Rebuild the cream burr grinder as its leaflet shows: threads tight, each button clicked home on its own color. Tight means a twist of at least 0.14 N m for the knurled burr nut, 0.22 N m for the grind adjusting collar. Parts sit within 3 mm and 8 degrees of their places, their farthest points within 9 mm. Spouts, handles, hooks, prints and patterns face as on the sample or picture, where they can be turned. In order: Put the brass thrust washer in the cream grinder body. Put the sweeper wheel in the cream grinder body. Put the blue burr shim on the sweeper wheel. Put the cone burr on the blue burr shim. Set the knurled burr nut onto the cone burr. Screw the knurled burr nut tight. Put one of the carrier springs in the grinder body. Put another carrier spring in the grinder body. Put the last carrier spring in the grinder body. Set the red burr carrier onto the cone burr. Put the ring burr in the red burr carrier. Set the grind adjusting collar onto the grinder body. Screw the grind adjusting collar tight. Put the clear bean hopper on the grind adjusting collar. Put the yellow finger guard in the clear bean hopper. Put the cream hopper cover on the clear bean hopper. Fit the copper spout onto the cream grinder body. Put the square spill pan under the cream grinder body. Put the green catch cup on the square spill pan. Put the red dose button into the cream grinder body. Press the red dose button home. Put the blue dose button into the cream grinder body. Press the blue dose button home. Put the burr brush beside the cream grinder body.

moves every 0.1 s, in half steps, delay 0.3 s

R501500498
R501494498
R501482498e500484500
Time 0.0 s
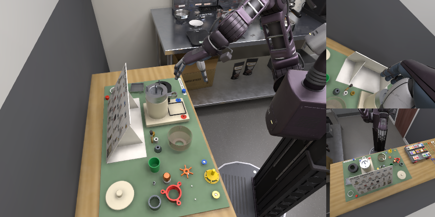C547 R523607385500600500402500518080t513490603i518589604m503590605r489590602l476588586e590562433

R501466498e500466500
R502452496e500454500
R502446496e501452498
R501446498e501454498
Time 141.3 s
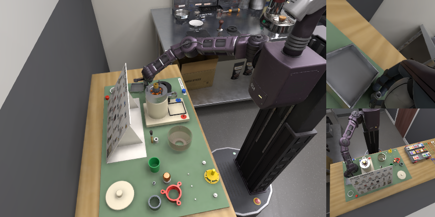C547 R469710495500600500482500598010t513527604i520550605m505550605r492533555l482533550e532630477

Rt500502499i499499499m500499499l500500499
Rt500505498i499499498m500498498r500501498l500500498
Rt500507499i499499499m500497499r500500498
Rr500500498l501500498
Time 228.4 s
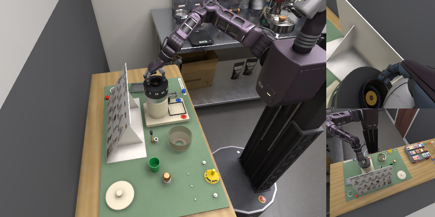C547 R489651437501600501409501459062t513502605i520576605m506577605r491534553l482532548e553595497

R503502499500396500500l500500501
R503500497498396499500l500501501
R502498494498422499500e467510455
hold
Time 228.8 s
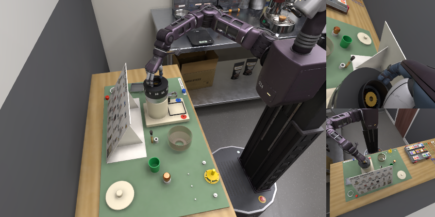C547 R488651437501600501454501411061t513502605i520576605m506577605r491534555l482532549e549604496

R503496499501490503500
R504498500
hold
hold
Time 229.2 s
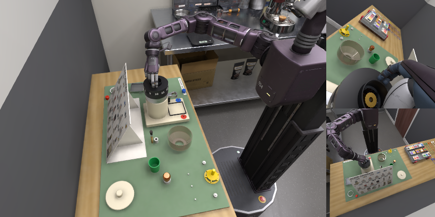C547 R488651436501600500496500400062t513502605i520576605m506577605r491534555l482533550e545605490

R503500499500502500500t500501500i500498500m500498500
R502498501t500504500i500495500m500495500
R502498501500504500500
Rt499504500i500495500m500495500
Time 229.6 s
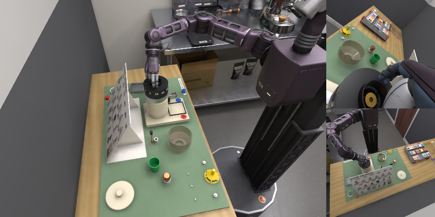C547 R488651437500600500496500400061t513502605i520576605m506577605r491534555l482533550e545605490

R503498499500504500500i500498500m500498500
R503498499500508500500t501516499i499493500m499493499r500500499l501500498
R503498499500516500500t502527496i499488499m499487497r500500497
R503498499502530501500t503531495i499485499m499485497
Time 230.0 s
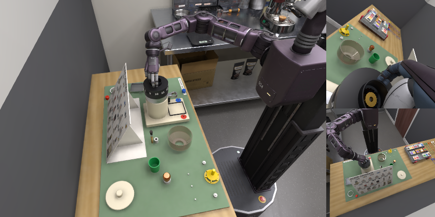C547 R488651437500600500494500400056t513504605i520572605m506573605r491534555l482533550e545605491

R501498498502562501500t503531494i499483498m500483496l501500498
R501498498502590501500r500500498
R503498499499600502500t502531494r500500498l500500498e533460529
R503498499499598502500r500500498l500500498
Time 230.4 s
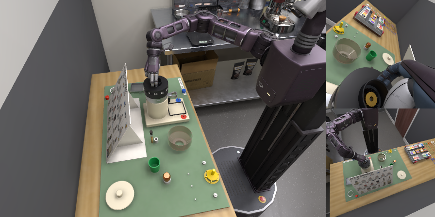C547 R488651437500600501478501402052t513507605i520572605m505572605r491534553l482533548e548604494

R503500499500596500500e511474505
R503498499500600500500r500500498l500500498e494498493
R503498499499604502500
R503498499501608503500
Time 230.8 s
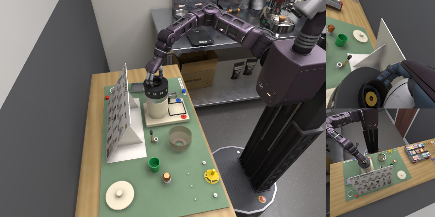C547 R488651437500600501423501436052t513507605i521571605m505572605r492534551l482533546e553597498

R503498499502614501500t503531494i497483498r500501499l500501499e463462434
R503498497500618500500e461436407
R505498498502618501500e467418384
R504498500502618501500e474420367
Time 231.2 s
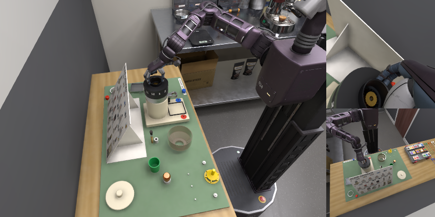C547 R488651437501600500401501513052t513507605i521571605m505572605r492534549l482533544e547594490

R504496500502608501500m500483497r500501499l500501499e482440373
R505496498502570501500
R505496498502528501500
hold
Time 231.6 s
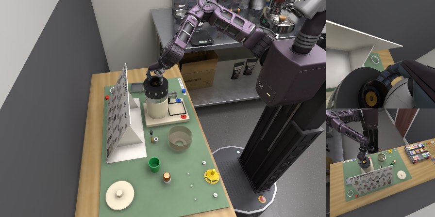C547 R488651437500600500433501574052t514507605i520572605m505572605r492534548l482534543e542580467

hold
Rt501530494i498484498m500485497r500501500
R503496497500496500500t500515499i499492500m500492499e502494496
R503496497500488500500t500499500i500501500m500500501r500499500e506488501
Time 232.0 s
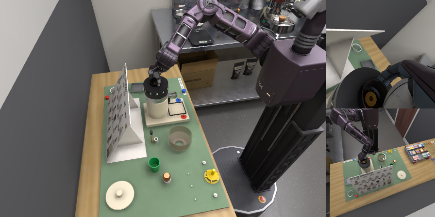C547 R488651437500600500450500586052t514507605i520571605m505572605r492535547l481535543e541579463

R505496498500456500500t500498500i500502500m500502500r500499500
R503498497501420498500t499496500i500504500m500504500
R503500497501400498500e522524601
R503500497500396500500e523562621
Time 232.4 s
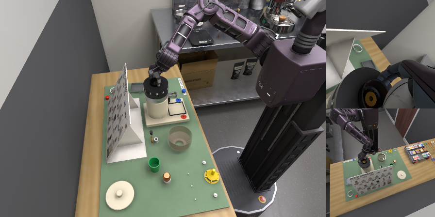C547 R488651437500600500440500580056t515505605i520574605m505573606r492535547l481535543e543577464

R503502499498396499500e526584622
R502500501498396499500
R502498501500398500500i500499500
R503498497500396500500t499500500r500500503l500499503
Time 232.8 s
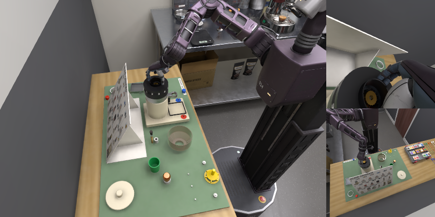C547 R489651436501600501404500529062t514502605i520576606m505577606r492535547l481535543e547587486

R501498498500398500500r500499503
R500500500498404499500l501498505
R500500500498406499500r500498503
R501500498500406500500l500500502
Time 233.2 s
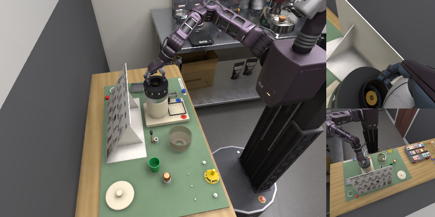C547 R489651437500600501409501459062t514502605i520576606m505577606r492535549l481534544e553594497

R502500496500400500500t499501500r500500502l500500501
R502500494500398500500r500500502l500500501
R504498495498420499500i500501500
R503498497497460501500l500500501
